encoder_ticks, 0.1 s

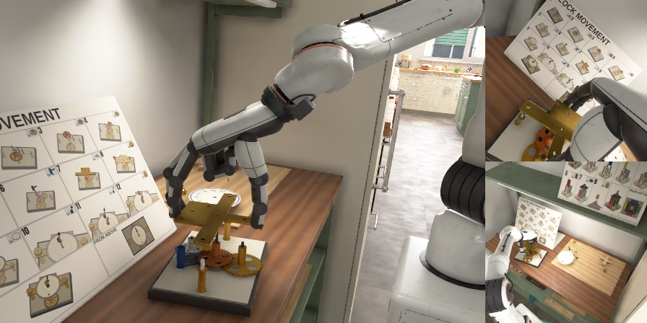R joints -48 -4 115 -45 46 41, 479 380 115, 3 -1 -100, 96 27 3, 114, tips 23 -1 177, 34 134 178, 9 135 178, -14 61 79, -31 59 72. Torso joints 392. Camera 186 929 390, 40 -87 -29, -90 -44 7
1496,2004,3353,1533,2571,2519,114,23,-1,177,34,134,178,9,135,178,-14,61,79,-31,59,72,392

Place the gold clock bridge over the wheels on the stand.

1499,2009,3362,1539,2551,2530,99,22,15,178,34,125,179,9,127,178,-15,61,79,-30,59,72,393
